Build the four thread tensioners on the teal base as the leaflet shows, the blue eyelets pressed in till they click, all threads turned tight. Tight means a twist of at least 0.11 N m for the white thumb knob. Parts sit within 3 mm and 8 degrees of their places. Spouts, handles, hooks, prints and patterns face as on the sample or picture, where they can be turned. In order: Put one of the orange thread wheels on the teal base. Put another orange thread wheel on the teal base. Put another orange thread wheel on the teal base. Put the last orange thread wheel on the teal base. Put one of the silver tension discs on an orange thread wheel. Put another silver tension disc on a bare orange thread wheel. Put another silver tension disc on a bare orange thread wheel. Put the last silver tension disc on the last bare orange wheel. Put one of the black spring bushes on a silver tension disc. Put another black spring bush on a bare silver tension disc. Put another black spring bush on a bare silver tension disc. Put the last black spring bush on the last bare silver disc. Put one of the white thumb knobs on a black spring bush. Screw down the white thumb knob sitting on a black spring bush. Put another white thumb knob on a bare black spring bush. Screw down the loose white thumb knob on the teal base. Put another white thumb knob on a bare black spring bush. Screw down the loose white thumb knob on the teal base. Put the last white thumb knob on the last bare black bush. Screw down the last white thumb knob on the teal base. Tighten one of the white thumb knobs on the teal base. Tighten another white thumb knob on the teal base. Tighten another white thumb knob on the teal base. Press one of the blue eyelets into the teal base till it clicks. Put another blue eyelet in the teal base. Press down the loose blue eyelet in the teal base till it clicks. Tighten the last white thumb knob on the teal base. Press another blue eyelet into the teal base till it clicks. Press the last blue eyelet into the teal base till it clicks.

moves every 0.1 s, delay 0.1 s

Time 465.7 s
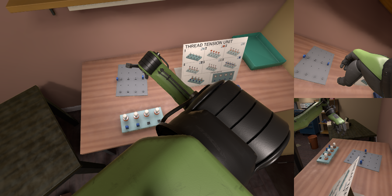C562 R503643361494600501519500598031t514523625i524570626m506570625r490540566e559624295 E460562

B500500580
B500500578
B500500574
B500500571
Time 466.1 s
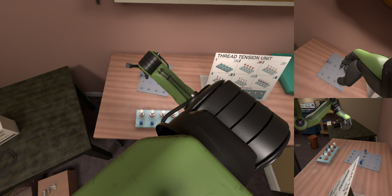C562 R504643362494600501519500598031t514523625i524570626m506570625r490540566e557624296 E460562

B500500567
B500500563
B500500558
B500500553
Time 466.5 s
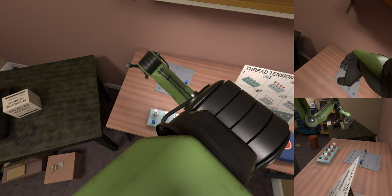C562 R504643362494600501519500598031t514523625i524570626m506570625r490540566e557624296 E460562

B500500548
R501500499 B500500542
B500500536
B500500530
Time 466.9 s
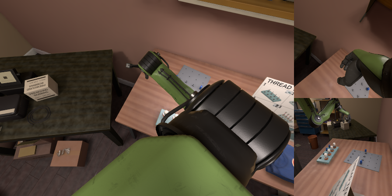C562 R504643361494600501519500598031t514523625i524570626m506570625r490540566e558623296 E460562

R500500500 B500500524
B500500517
R501500500 B500500511
hold
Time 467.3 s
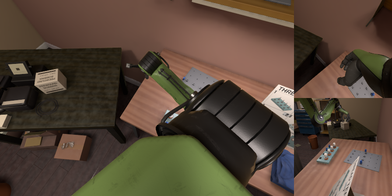C562 R504643362495600501519500598031t514523625i524570626m506570625r490540566e558623296 E460562

hold
hold
R500500500500500500500 B500500500 E500496
E500486
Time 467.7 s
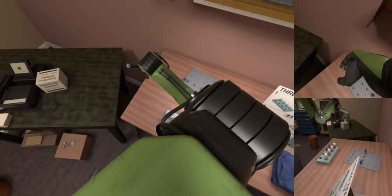C562 R504643362495600501519500598031t514523625i524570626m506570625r490540566e558623296 E460562

E500479
E500482
hold
hold
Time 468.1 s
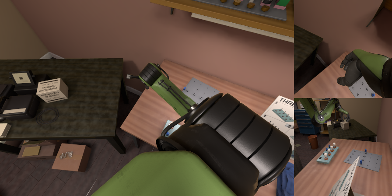C558 R504644360495600501519500598031t514523625i524570626m506570625r490540566e558625295 E460558

hold
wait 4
Rt500497500i499506501m500496498
Rt500486502i497517502m499483486
Rt501474500i496528500m499477470
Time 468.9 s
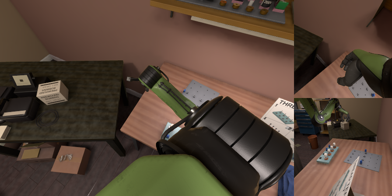C558 R504644360495600501519500598036t514519625i523577627m506563621r490540566e558625295 E460557

Rt501470498i495528497m500482461
Rt500478497i494519496m501492467
Rt500488498m501497480
Ri498502499
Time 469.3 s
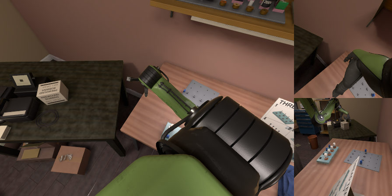C558 R504644360495600501519500598071t515489623i516606624m506544577r490540566e558625295 E460557

hold
R500500500t500508501i500496501m500500499
R504503502500501499500t500517502i500488502
R510508505499501497500i500483502
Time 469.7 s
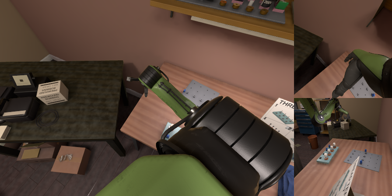C558 R504644360495600501520500598065t515493624i515603624m506543574r490540566e558625295 E460557

R520515510499502493500t500512500i500486500
R529520515498502491500t500510500i500489500
R533524517498502490500t500512500i500489500
R534525518498500489500t500512500i500488500
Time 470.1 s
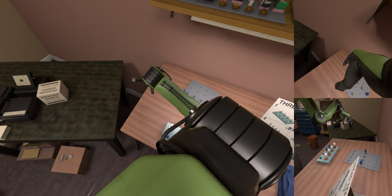C558 R516653366507600498523500597036t515511625i515583626m506543574r490540566e563622297 E460557

R535525518498498489500t500510500i500488500
R535524518498496489500t500509500i500489500
R534524517498492489500t500508500i500495500
R533524516499489489500t500503500i499496500
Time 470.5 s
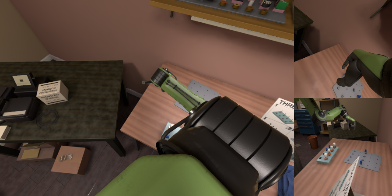C558 R530663373522597496518500598019t515522625i516570626m506543574r490540566e568619298 E460557

R531522515500487490500t500501499i500497499
R528519513500487491500t501506498i501491498m500500499r500500499
R525518511500486492500t500502500i500499500m500501500r500501500
R522516510501485493500m500500501
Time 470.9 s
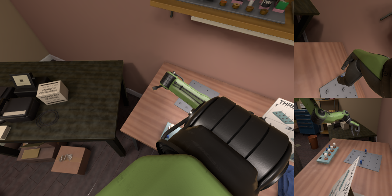C558 R545673380538593501496501600010t516528624i516564625m506543574r490540566e574615298 E460557

R521515509501485494500m500500501
R520514508502485494500
R519513508502485494500r500499500
R518513508502485495500
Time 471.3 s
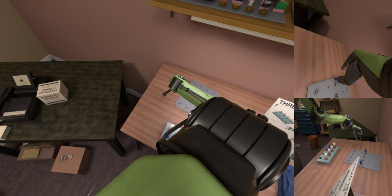C558 R554680384545589512473500596014t515526625i515567625m506543575r490541566e579612297 E460557

R517513507502485495500
R517512507502484495500
R518513507503484495500
R519513507503485495500
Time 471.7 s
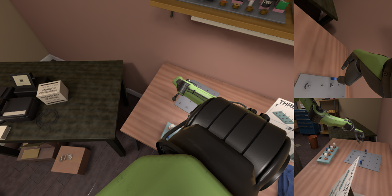C558 R562685388547584526451500587014t515526625i515567625m506543575r490540566e581611296 E460557

R517513506503487496500
R514513505503489497500
R509512503502493498500
R504510502501497499500
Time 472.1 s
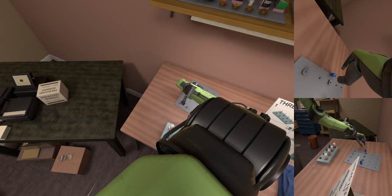C558 R568690390546581536438500579014t515526625i515567625m506543575r490540566e581611296 E460557

R501506501500499499500
hold
hold
R498503503500501501500
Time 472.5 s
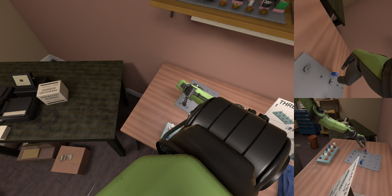C558 R568692390546580537437500577014t515526625i515567625m506543575r490540566e580612296 E460557

R496506505500503501500
R500510506500503501500
R505513507500503500500
R507513506
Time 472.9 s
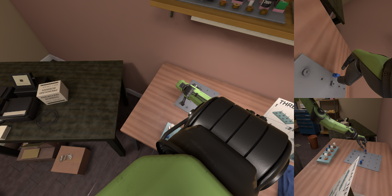C558 R569697393547581535440500580014t515526625i515567625m506543575r490540566e574615299 E460557

R506510505500502500500
R505508504
R503506503500501500500
R502504501500501500500
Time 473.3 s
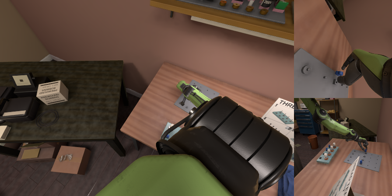C558 R571701394548581534442500581014t515526625i515567625m506543575r490540566e569616301 E460557

R502502501
hold
hold
hold
hold
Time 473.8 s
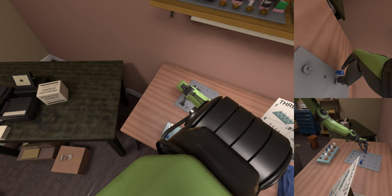C558 R572701395548581534442500582014t515526625i515567625m506543575r490540566e568616302 E460557

Rt500505500i500496500
R500500500t500506500i500495500
Rt500506500i500495500
Rt500505500i500494500
Rt500505500i501495500
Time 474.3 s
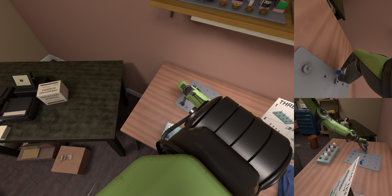C558 R572701395548581534442500582005t515532625i515562626m506543575r490540566e568616302 E460557

Rt500505500i501494500
Rt500505500i501494500
Rt500503499i500497499
Rt501509496i501491496m500500498r500501498
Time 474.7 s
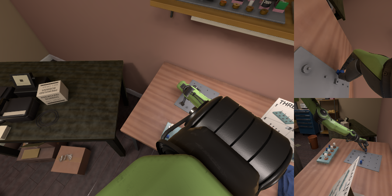C558 R571701395548581534442500582000t515536625i516557627m506543575r490540566e568617302 E460557

Rt501515494i502485493m500500497r500500497
Rt502517493i503483493m500500497r500500497
Rm500500497r500500497
Rt502516494i503485494m500500497r500500497
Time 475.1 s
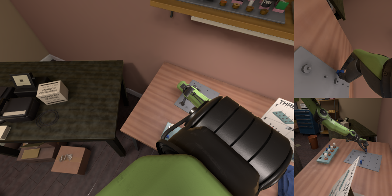C558 R572701395548581534442500582000t515538624i516556625m506544571r490540563e568617302 E460557

Rm500500497r500500497
Rm500500497r500500497
hold
Rm500500497r500501497
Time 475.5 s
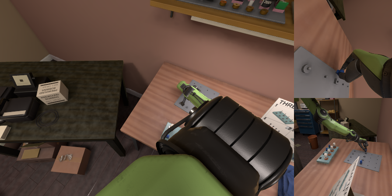C558 R572701395548581534442500582000t515538624i517556625m506544567r490541558e568617302 E460557

hold
R500499500m500500497
R500493500500501500500m500500497r500501499
R499486499500502500500
R494477493498505502500
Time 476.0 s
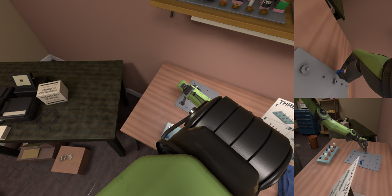C558 R572699395548581534443500582000t515538624i517556625m506544564r490542556e569616302 E460557

R487472486497509504500t503515495m500501499r500501499
R480478479496512507500
R476487474496514508500
R475492472496514509500
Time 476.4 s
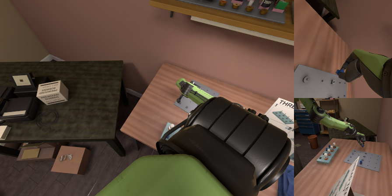C558 R564689386545587521458500591000t516538624i517556625m506545562r490543555e580612296 E460557

R474493472496514509500
R473494470496514510500
R472494468497514511500
R471494466497512511500
